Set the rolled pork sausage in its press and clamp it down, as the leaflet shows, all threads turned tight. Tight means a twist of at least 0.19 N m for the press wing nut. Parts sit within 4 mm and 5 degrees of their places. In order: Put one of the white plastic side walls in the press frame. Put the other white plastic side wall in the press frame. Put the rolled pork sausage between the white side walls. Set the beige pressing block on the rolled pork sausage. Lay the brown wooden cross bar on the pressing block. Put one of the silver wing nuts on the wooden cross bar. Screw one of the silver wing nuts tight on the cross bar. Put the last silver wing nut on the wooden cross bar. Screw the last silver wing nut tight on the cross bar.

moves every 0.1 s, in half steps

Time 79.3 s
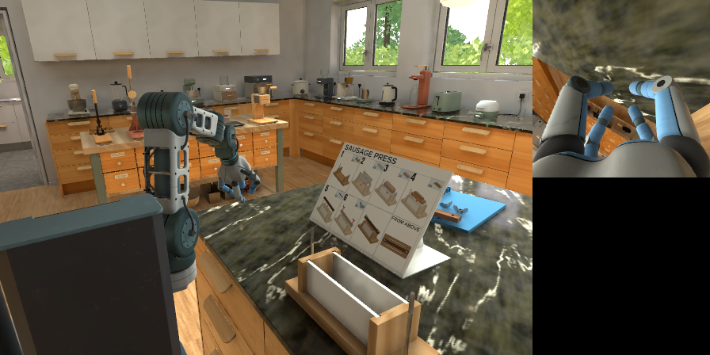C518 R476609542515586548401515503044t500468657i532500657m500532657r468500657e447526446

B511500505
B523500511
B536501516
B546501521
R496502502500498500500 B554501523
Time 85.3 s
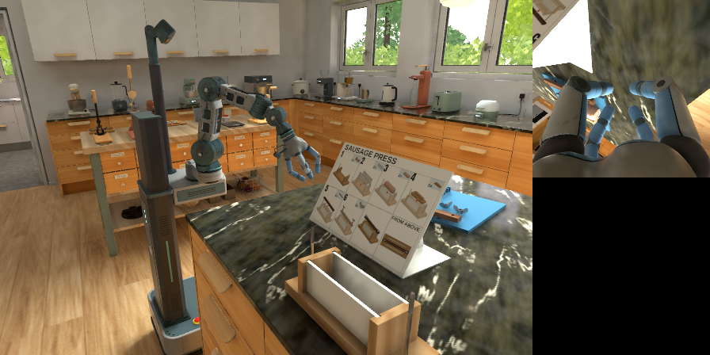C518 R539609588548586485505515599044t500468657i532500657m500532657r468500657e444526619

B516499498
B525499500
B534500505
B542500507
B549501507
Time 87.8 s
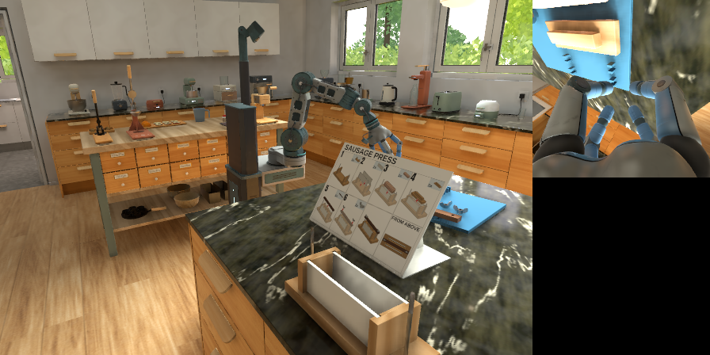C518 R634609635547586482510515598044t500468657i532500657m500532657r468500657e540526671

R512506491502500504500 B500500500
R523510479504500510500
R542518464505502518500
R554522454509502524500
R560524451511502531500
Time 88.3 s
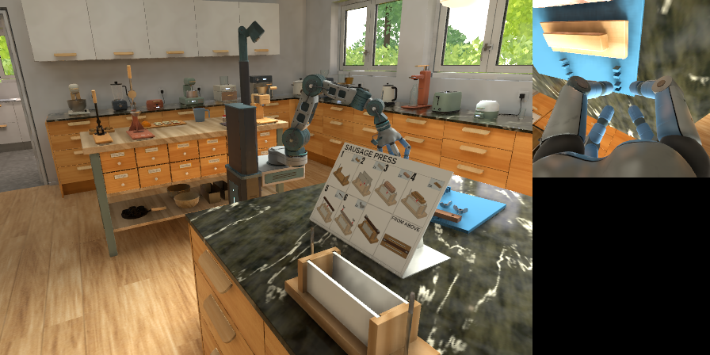C518 R641613629536592486509511599044t500468657i532500657m500532657r468500657e555530665

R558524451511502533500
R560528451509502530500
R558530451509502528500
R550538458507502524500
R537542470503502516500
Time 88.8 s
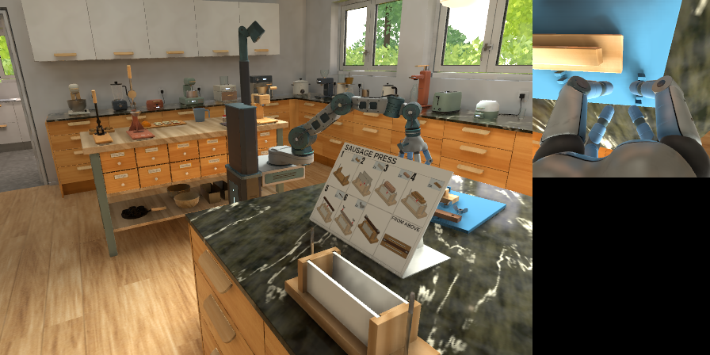C518 R655621616509599496508504600044t500468657i532500657m500532657r468500657e586552655

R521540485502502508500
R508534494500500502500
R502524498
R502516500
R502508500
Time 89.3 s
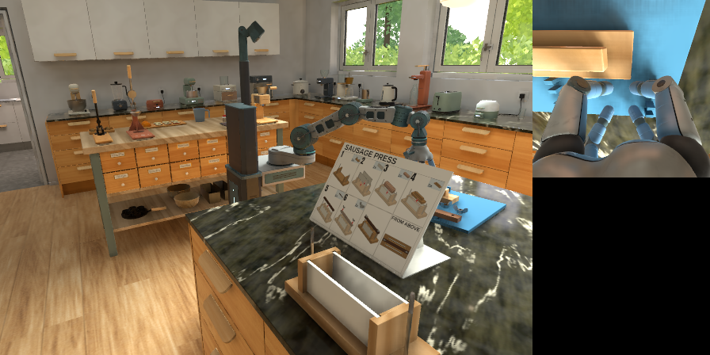C518 R657629614505600496508503600044t500468657i532500657m500532657r468500657e592561654

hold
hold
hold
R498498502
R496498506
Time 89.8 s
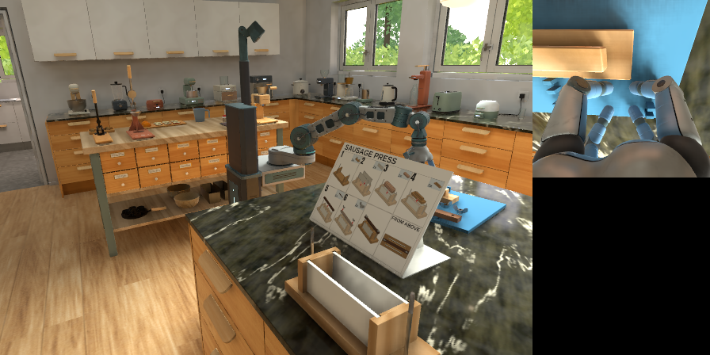C518 R657629614506600496508503600044t500468657i532500657m500532657r468500657e592560654

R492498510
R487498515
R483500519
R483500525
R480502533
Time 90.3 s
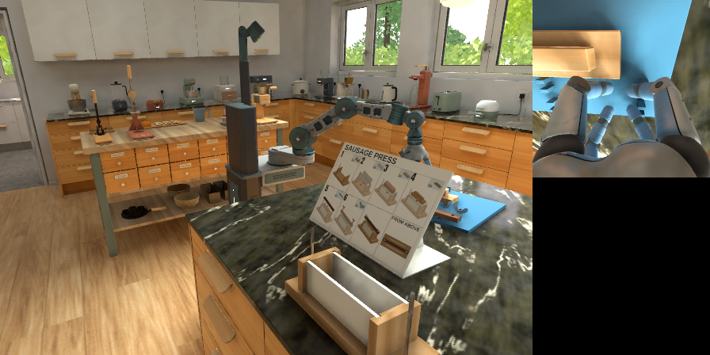C518 R654629618506600496509504600039t500468657i526500655m500527656r468500657e588554656

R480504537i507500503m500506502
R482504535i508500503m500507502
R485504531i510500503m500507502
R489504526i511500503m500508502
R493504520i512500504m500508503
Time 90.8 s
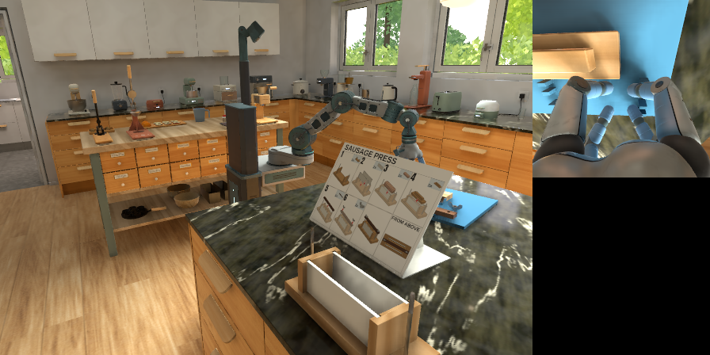C518 R651628624506600496508504600042t500468657i528500656m500529656r468500657e584548659

Ri512500504m500508503
Ri512500503m500508502
Ri512500503m500508502
Ri512500503m500509502
Ri513500503
R493506512
R491506516i513500503
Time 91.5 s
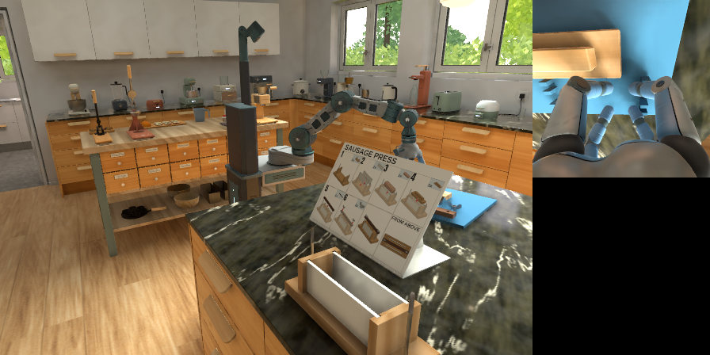C518 R651628625506600496508504600044t500468657i530500657m500532657r468500657e584547659

R489506518m500508502
R489506518i513500503
R491506516
hold
Ri512500503m500504501
R496506508
Rm500503501
hold
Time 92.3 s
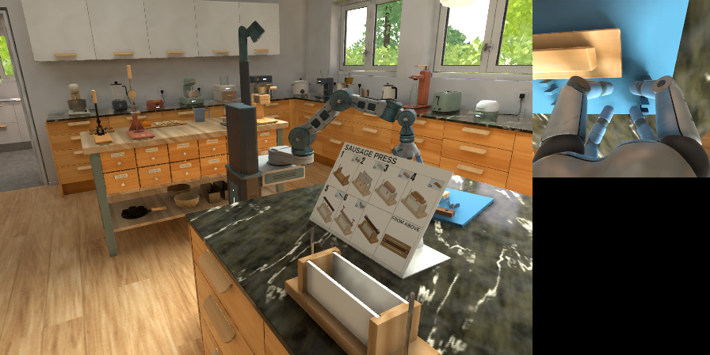C518 R649628627506600496508504600047t500468657i532500657m500534658r468500657e582546660

R502500502m500502501
R506490498
R508468492500502498500i511500503m500499500
R503446488498500494500t500494500i513500501m500503499r494500500
R491434484493500486500t500482500i516500498m500514498r482500500
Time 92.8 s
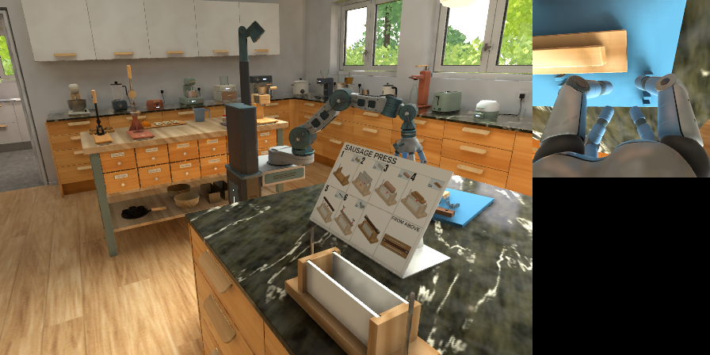C518 R651620625509599495508504600053t500465657i546500660m500537658r465500657e582545660

R477434479489498479500t500471500i520500497m500526499r471500500
R465444472485498471500i514500498m500523500r476500500
R459456468481498467500t500487500m500515500
R452464462481498469500
R446468455481498473500
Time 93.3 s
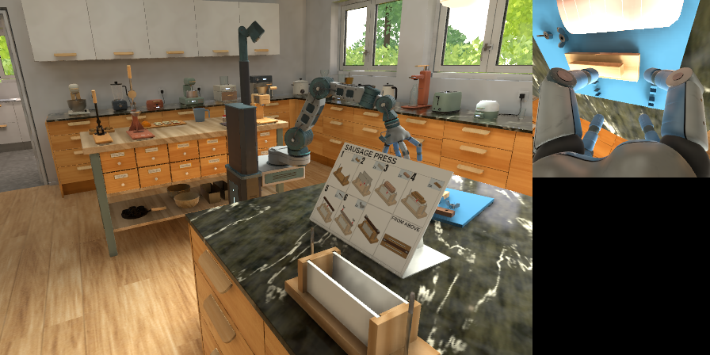C518 R641608616534592480509518598105t500438658i562500658m500562658r439500658e560532663

R437474443483498481500
R429480435484498491500e430486491
R423490430488498499500
R425502430492498506500
R442510445494500506500
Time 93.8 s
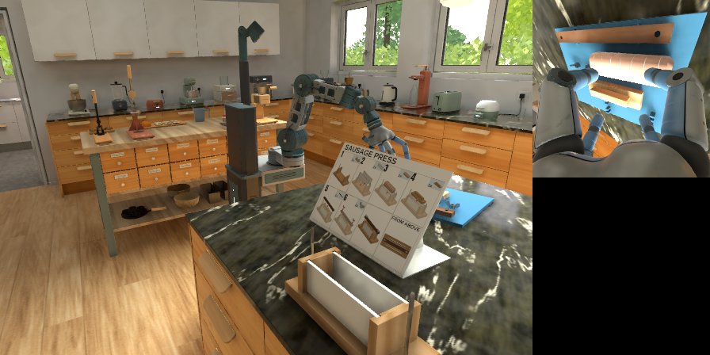C518 R622605599538588471508528596105t500438658i562500658m500562658r438500657e544528661

R462512464496500504500
R481508483
R492502494
R500500500
hold
hold
